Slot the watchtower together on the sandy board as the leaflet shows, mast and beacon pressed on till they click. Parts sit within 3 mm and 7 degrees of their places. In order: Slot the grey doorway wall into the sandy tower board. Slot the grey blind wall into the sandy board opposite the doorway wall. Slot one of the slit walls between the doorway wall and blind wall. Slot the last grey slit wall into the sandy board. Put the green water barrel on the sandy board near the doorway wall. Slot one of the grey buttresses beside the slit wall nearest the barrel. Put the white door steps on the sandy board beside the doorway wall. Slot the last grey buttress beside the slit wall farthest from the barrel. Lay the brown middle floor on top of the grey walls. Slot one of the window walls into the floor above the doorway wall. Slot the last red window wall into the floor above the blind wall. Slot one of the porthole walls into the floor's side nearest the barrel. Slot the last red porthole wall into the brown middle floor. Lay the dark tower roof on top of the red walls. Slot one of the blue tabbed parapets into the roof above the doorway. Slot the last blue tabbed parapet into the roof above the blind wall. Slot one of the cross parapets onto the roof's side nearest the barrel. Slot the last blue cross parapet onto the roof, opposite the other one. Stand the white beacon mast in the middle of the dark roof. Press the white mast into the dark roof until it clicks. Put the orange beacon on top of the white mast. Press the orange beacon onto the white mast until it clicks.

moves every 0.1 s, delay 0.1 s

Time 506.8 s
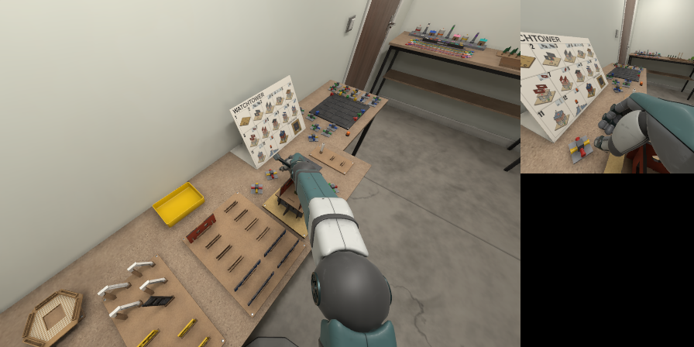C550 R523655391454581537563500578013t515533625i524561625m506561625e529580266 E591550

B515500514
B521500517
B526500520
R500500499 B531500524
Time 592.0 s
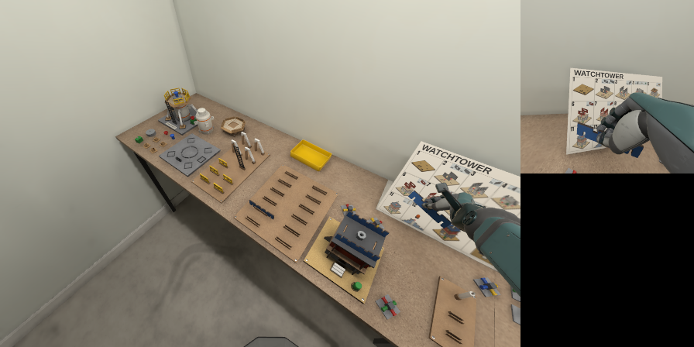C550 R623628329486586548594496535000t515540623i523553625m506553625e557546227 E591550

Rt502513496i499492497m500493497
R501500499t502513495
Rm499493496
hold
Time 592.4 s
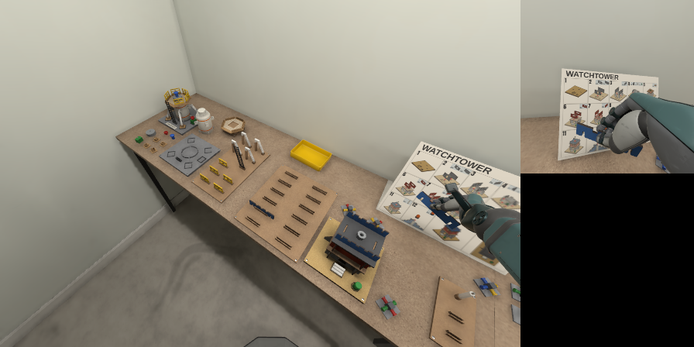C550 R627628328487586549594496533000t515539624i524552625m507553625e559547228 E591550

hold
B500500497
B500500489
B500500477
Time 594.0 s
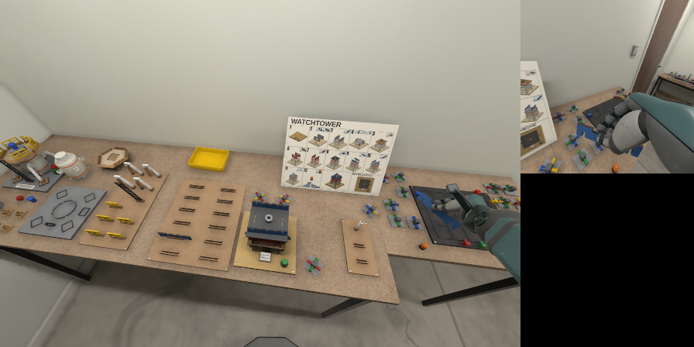C550 R628628328487586549594495533000t515539624i524552625m506553625e560547226 E591550

B500500449
R500500500 B500500459
R499500500 B500500470
B500500481
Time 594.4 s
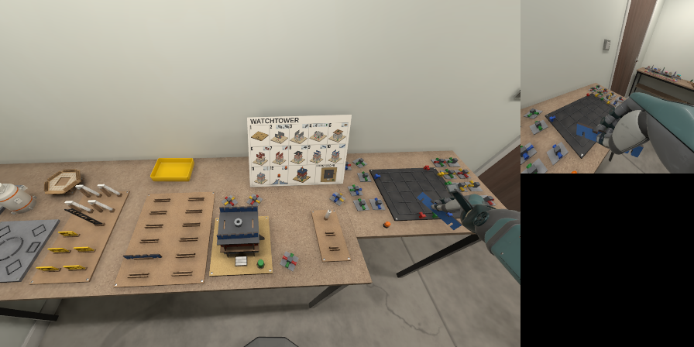C550 R628628328487586549594495533000t515539624i524552625m506553625e559547228 E591550

hold
R499500501 B497500499
B491500501
B484500501
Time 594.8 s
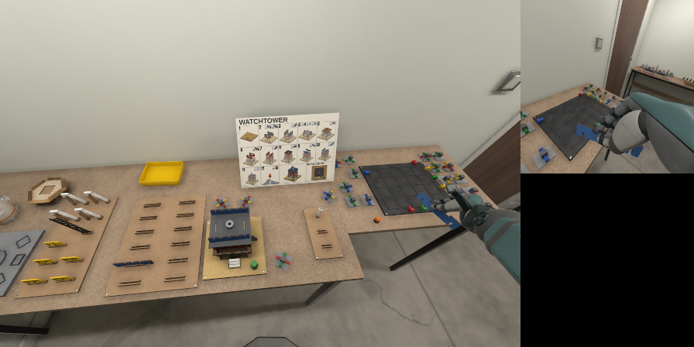C550 R627628328487586549594496533000t515539624i524552625m506553625e558547228 E591550

R499499499 B478500501
R500499499 B473500500
B467500500
B461500500
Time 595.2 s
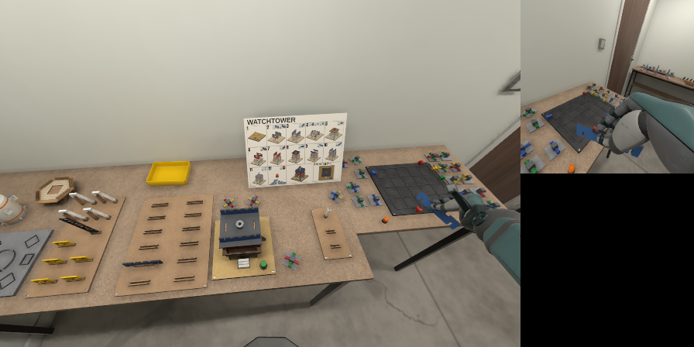C550 R627628328487586549594496533000t515539624i524552625m506553625e557547228 E591550

B456500500
B452500500
B447500500
B443500500
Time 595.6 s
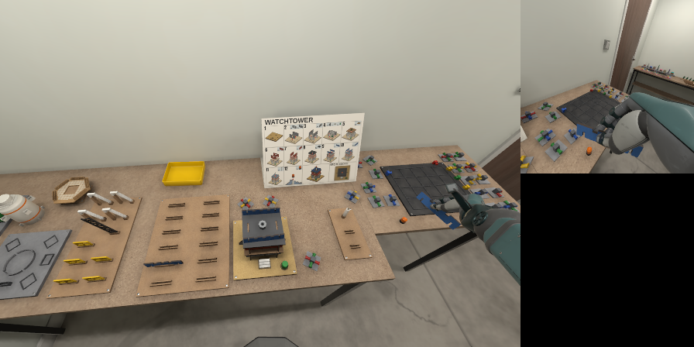C550 R627628328487586549594496533000t515539624i524552625m506553625e556547228 E591550

B439500500
B436500500
B433500499
B430500499
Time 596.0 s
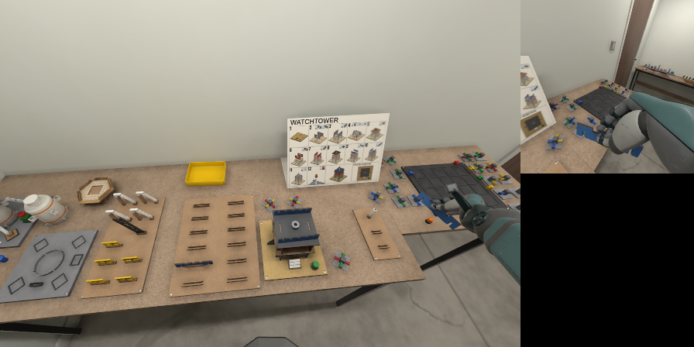C550 R627628328487586549594496533000t515539624i524552625m506553625e555547228 E591550

B429500500
B428500500
B427500500
B427500500
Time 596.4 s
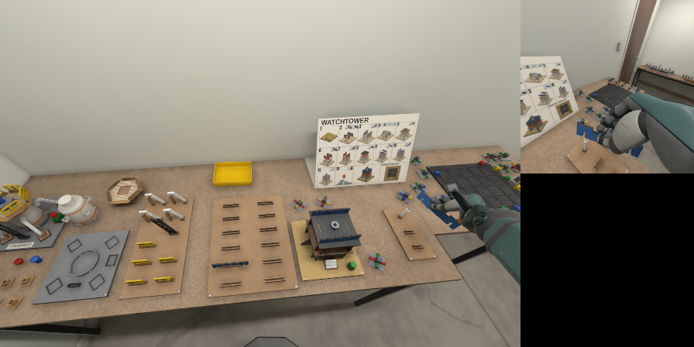C550 R627628328487586549594496533000t515539624i524552625m506553625e559547228 E591550

B427500500
B428500500
B428500500
B431500500
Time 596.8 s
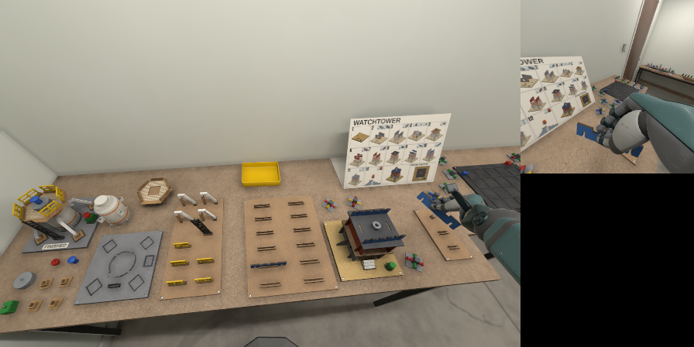C550 R627628328487586549594495533000t515539624i524552625m506553625e555547228 E591550

B432500499
B436500499
B439500500
B443500500
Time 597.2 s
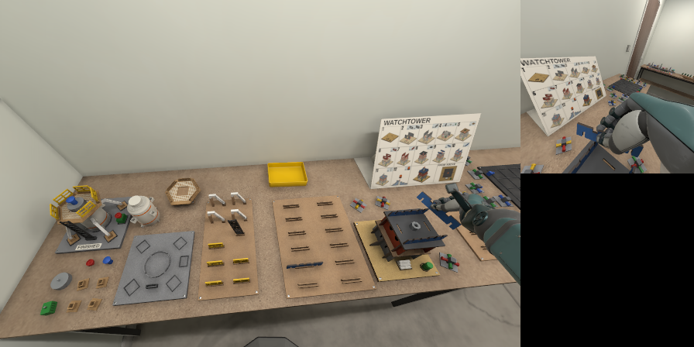C550 R628628328487586549594495533000t515539624i524552625m506553625e556547228 E591550

B447500500
B451500500
B456500500
B461500500
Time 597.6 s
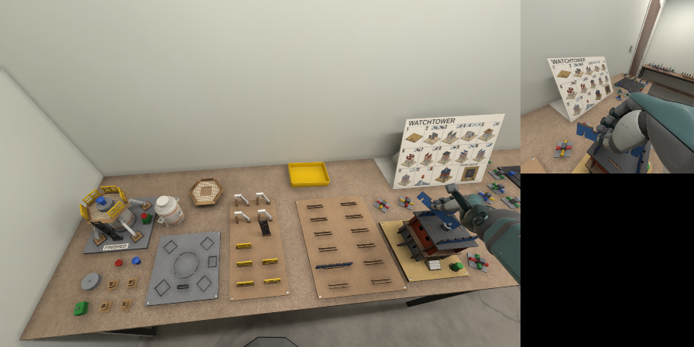C550 R628627328487586549594495533000t515539624i524552625m506553625e559547228 E591550

B466500500
B472500500
B478500500
B484500500
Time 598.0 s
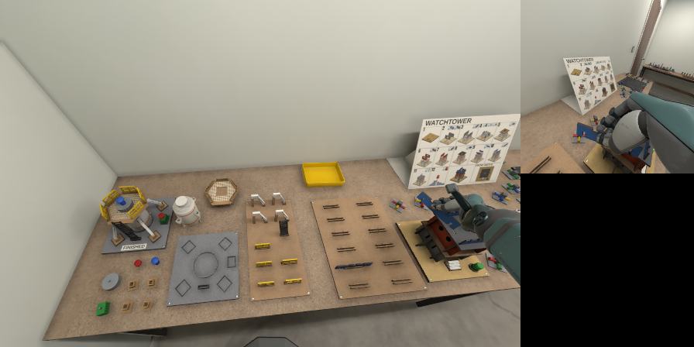C550 R628627328487586549594495533000t515539624i524552625m506553625e559547228 E591550

B490500500
hold
B500500503
B500500510
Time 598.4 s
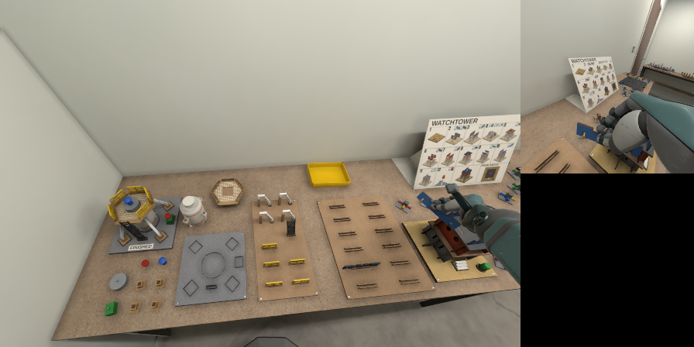C550 R628627328487586549594495533000t515539624i524552625m506553625e559547228 E591550

B500500518
B500500526
R499500500 B500500532
R500500500 B500500538
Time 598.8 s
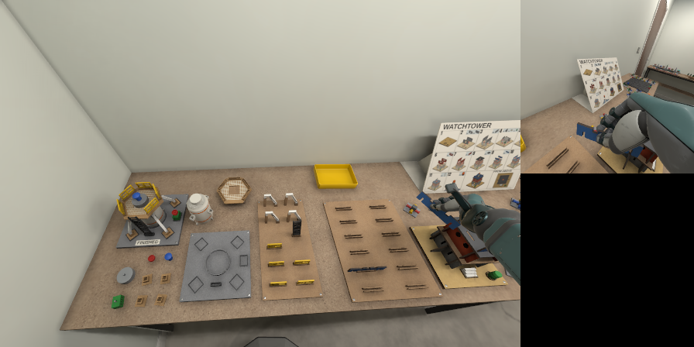C550 R627628328487586549594496533000t515539624i524552625m506553625e558547228 E591550

B500500544
R500500500 B500500551
R499500500t502514495m499494497 B500500557
B500500562
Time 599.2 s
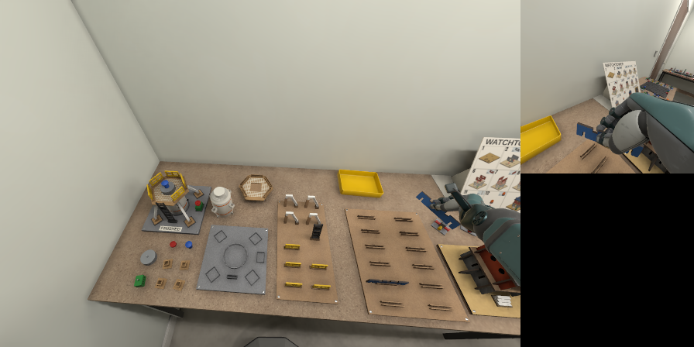C550 R627628328487586549594496533000t515539624i524552625m506553625e558547229 E591550

B500500566
R500500500 B500500570
B500500574
B500500578
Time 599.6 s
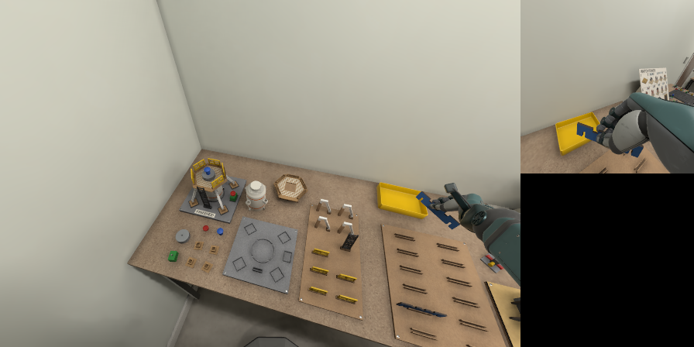C550 R627628328487586549594496533000t515539624i524553625m505553625e558547229 E591550

R499499500 B500500580
B500500582
B500500583
R500500500 B500500583
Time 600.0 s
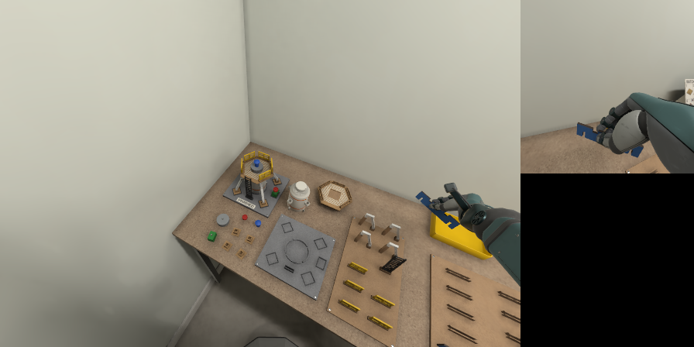C550 R627628328487586549594496533000t515539624i524553625m505553625e557547229 E591550

B500500584
B500500584
B500500583
B500500580
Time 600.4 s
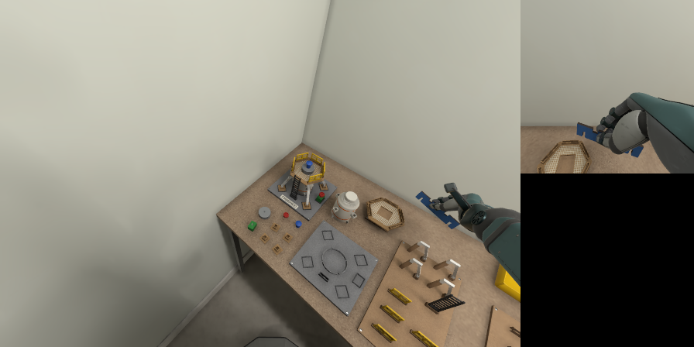C550 R627628328487586549594496533000t515539624i524553625m505553625e559547228 E591550

B500500578
B500500575
B500500572
B500500567
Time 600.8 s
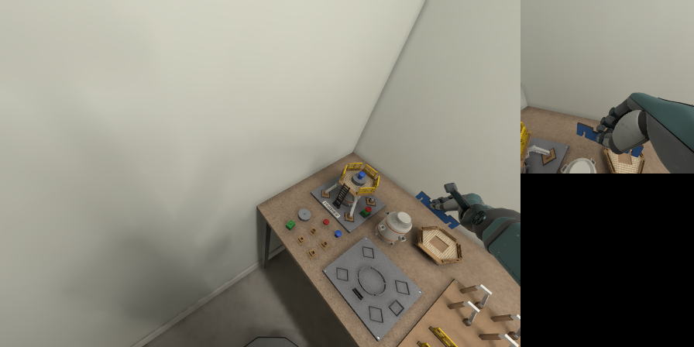C550 R627628328487586549594496533000t515539624i524553625m505553625e558547229 E591550

B500500563
B500500558
B500500552
R500500499 B500500546
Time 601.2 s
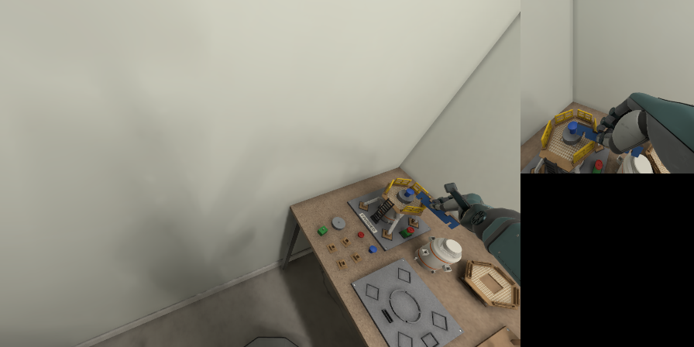C550 R627628328487586549594496533000t515539624i524553625m505553625e559547228 E591550

B500500540
B500500534
R501499500 B500500526
B500500519
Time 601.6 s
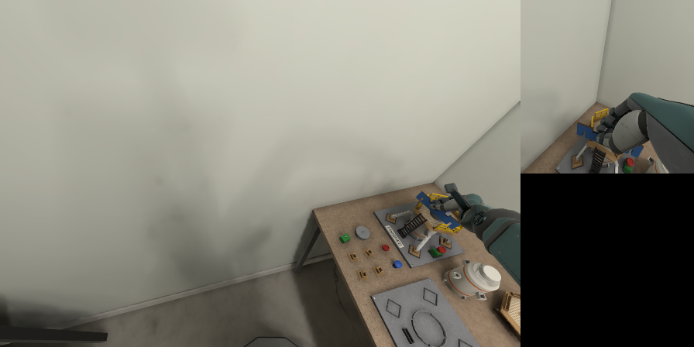C550 R627628328487586549594496533000t515539624i524553625m505553625e559547228 E591550

R501500499 B500500512
B500500506
hold
hold
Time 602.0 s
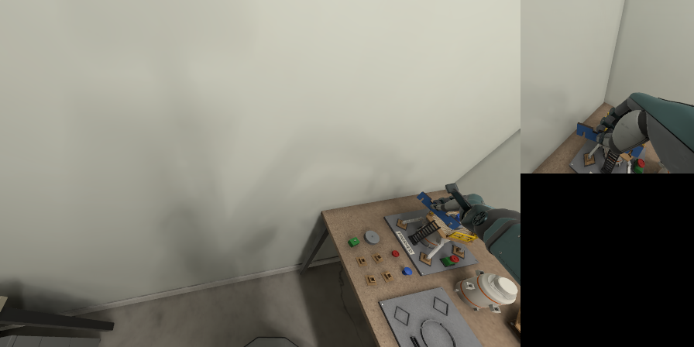C550 R628628328487586549594495533000t515539624i524553625m505553625e559547228 E591550

hold
E496500
E483500
E462500
E437500
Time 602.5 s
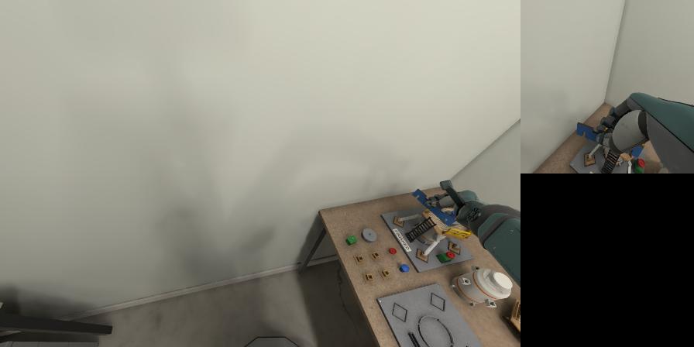C550 R621628336484586548592495539000t515539624i524553625m505553625e559547231 E587550

E411500
E386500
E365500
E348500
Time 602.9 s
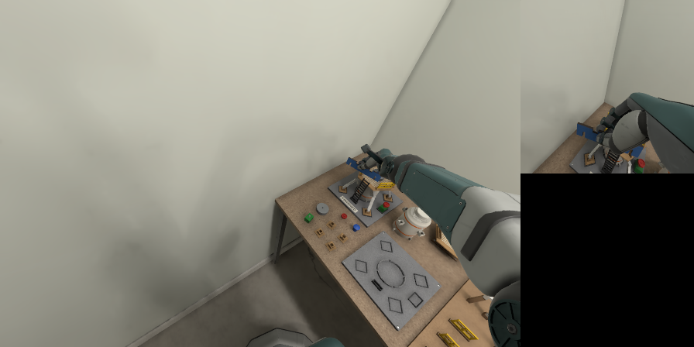C550 R564628379465586536566495575000t515539624i524553625m505553625e553547258 E561550

E336500
E327500
E323500
E324500
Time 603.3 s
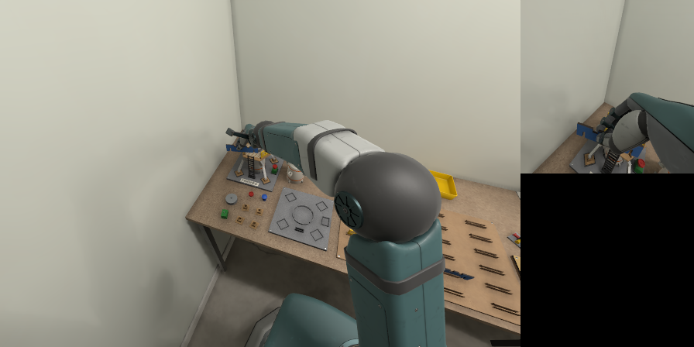C550 R464628389450586508509495599000t515539624i524553625m505553625e527547285 E525550

E330500
E341500
Ri498491496m500495498 E357500
E376500
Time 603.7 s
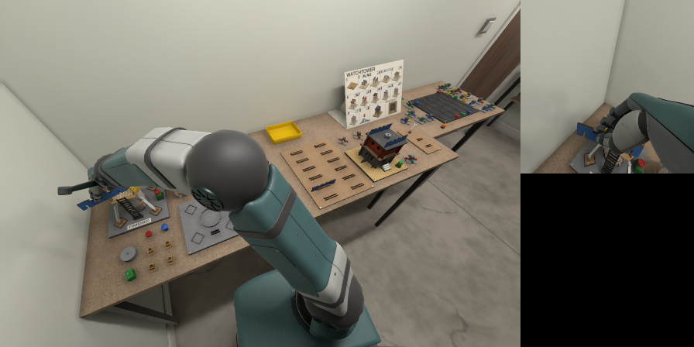C550 R361628316460586470434495575000t515539624i524552625m506553625e479547290 E479550

E399500
E425500
E452500
hold
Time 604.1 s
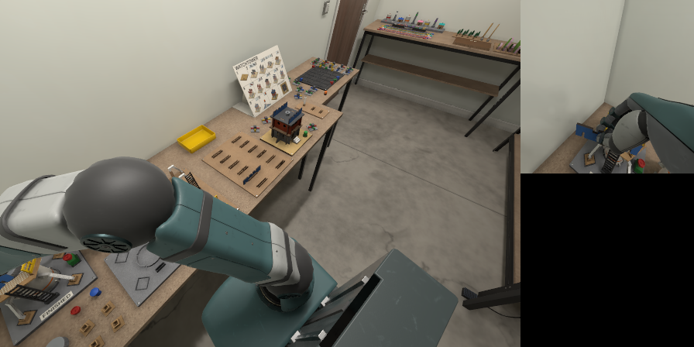C550 R339628259474586457411495546000t515539624i524552625m506554626e459547279 E457550

Rm500493497
hold
hold
hold
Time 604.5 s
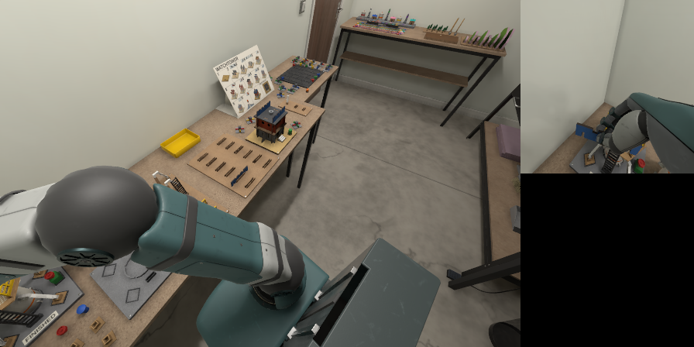C550 R338628254475586456410495543000t515539624i524552625m506554626e458547277 E455550

hold
R500498501
R500486501
R500471500
R501458500
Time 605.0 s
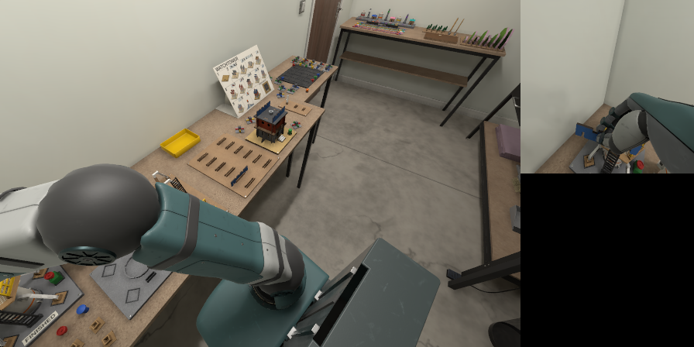C550 R338622254475586456410495543000t515539624i524552625m506554626e460545278 E455550

R501450500
R500451500
R500458500
R502472504
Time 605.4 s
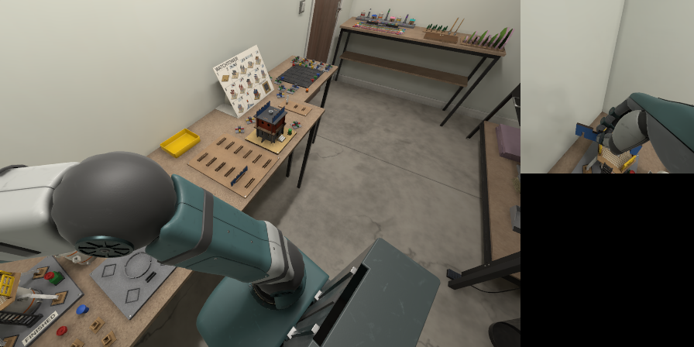C550 R338601254475586456410495543000t515539624i524552625m506554626e465542278 E455550

R505487509500501500500
R512498522500504500500
R519504534500506500500
R524506543500507500500
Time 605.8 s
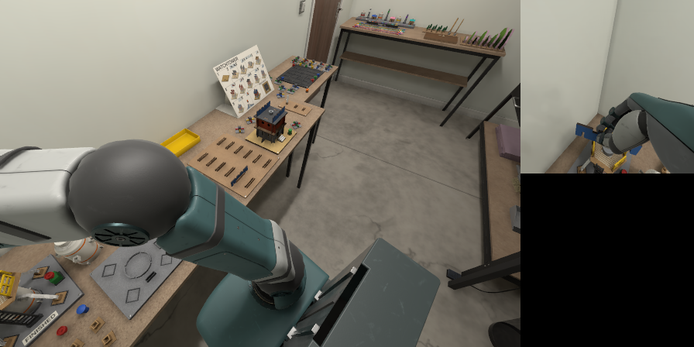C550 R343599263473586457412495547000t515539624i524552625m506554626e471539281 E455550

R525506546500508500500
R525507548500509500500t503515495m499492496
R526507549500509500500t503517493i497491496m499491495
R527505548501509499500t503519492i497490496m499490494
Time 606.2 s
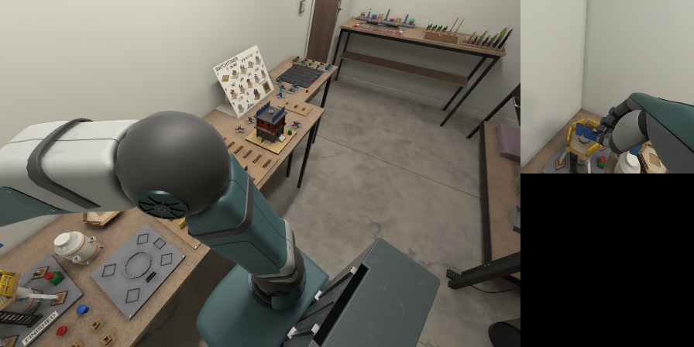C550 R354602283467586461419495558000t515539624i524552625m506553626e481534285 E455550

R528503548501509499500t503520491i497489495m499490494
R529502547500509500500
R531501547500510500500
R531500547500510499500
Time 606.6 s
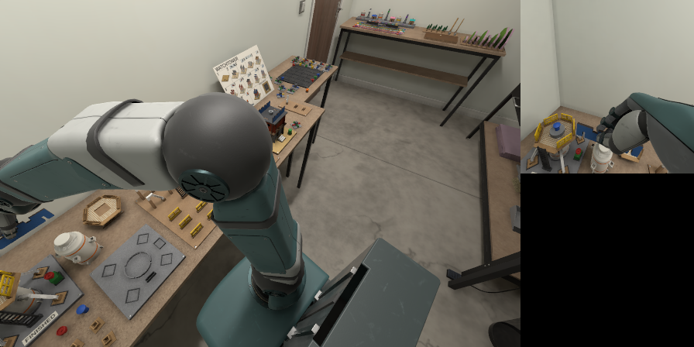C550 R365603300462586465426495568000t515539623i524552625m506553625e489532286 E455550

R531501547501510499500
R532503546501510500500
R533505545500511500500
R533507546500512499500
